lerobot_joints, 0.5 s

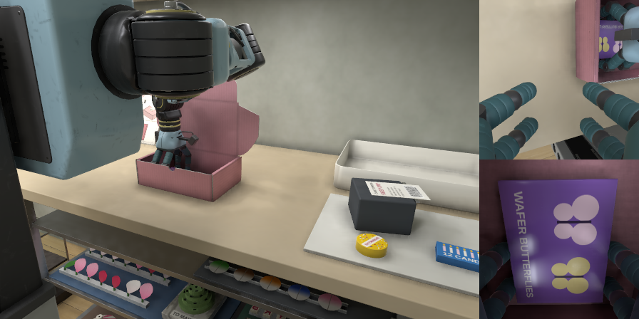R joints 92 -4 -116 74 -80 65 76, 446 69 868, 0 0 -100, -100 2 0, 79, tips 19 -47 131, 19 47 131, -19 48 132, -19 -47 131. L joints 121 86 -117 132 -77 71 -48, 379 237 1025, 12 -34 -93, -6 -94 34, 39, tips 19 28 131, 19 -27 131, -19 -28 131, -19 28 131. Torso joints 725. Base. Camera -280 -494 1223, 85 40 -33, 43 -90 1
{"right_j1.pos": 92.4, "right_j2.pos": -3.8, "right_j3.pos": -116.5, "right_j4.pos": 73.5, "right_j5.pos": -79.7, "right_j6.pos": 65.3, "right_j7.pos": 75.6, "right_grip.pos": 70, "right_thumb_x.pos": 18.6, "right_thumb_y.pos": -47.5, "right_thumb_z.pos": 131.4, "right_index_x.pos": 18.6, "right_index_y.pos": 47.3, "right_index_z.pos": 131.3, "right_middle_x.pos": -18.6, "right_middle_y.pos": 47.6, "right_middle_z.pos": 131.5, "right_ring_x.pos": -18.6, "right_ring_y.pos": -47.2, "right_ring_z.pos": 131.4, "left_j1.pos": 120.5, "left_j2.pos": 85.7, "left_j3.pos": -117.4, "left_j4.pos": 131.7, "left_j5.pos": -77.2, "left_j6.pos": 71.5, "left_j7.pos": -48.4, "left_grip.pos": 35, "left_thumb_x.pos": 19.0, "left_thumb_y.pos": 28.1, "left_thumb_z.pos": 131.4, "left_index_x.pos": 18.6, "left_index_y.pos": -27.5, "left_index_z.pos": 130.7, "left_middle_x.pos": -18.6, "left_middle_y.pos": -27.9, "left_middle_z.pos": 130.8, "left_ring_x.pos": -18.6, "left_ring_y.pos": 28.1, "left_ring_z.pos": 131.1, "t1.pos": 724.9, "forward.pos": 0.0, "left.pos": 0.0, "turn_left.pos": 0.0}

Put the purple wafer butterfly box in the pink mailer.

{"right_j1.pos": 92.4, "right_j2.pos": -3.8, "right_j3.pos": -116.5, "right_j4.pos": 73.5, "right_j5.pos": -79.7, "right_j6.pos": 65.3, "right_j7.pos": 75.6, "right_grip.pos": 84, "right_thumb_x.pos": 18.6, "right_thumb_y.pos": -55.3, "right_thumb_z.pos": 131.3, "right_index_x.pos": 18.6, "right_index_y.pos": 55.5, "right_index_z.pos": 131.2, "right_middle_x.pos": -18.6, "right_middle_y.pos": 55.2, "right_middle_z.pos": 131.4, "right_ring_x.pos": -18.6, "right_ring_y.pos": -55.1, "right_ring_z.pos": 131.2, "left_j1.pos": 120.5, "left_j2.pos": 85.7, "left_j3.pos": -117.4, "left_j4.pos": 131.7, "left_j5.pos": -77.2, "left_j6.pos": 71.5, "left_j7.pos": -48.4, "left_grip.pos": 35, "left_thumb_x.pos": 18.9, "left_thumb_y.pos": 28.3, "left_thumb_z.pos": 131.4, "left_index_x.pos": 18.6, "left_index_y.pos": -27.8, "left_index_z.pos": 130.7, "left_middle_x.pos": -18.6, "left_middle_y.pos": -28.3, "left_middle_z.pos": 130.9, "left_ring_x.pos": -18.6, "left_ring_y.pos": 28.4, "left_ring_z.pos": 131.1, "t1.pos": 724.8, "forward.pos": 0.0, "left.pos": -0.1, "turn_left.pos": 0.0}
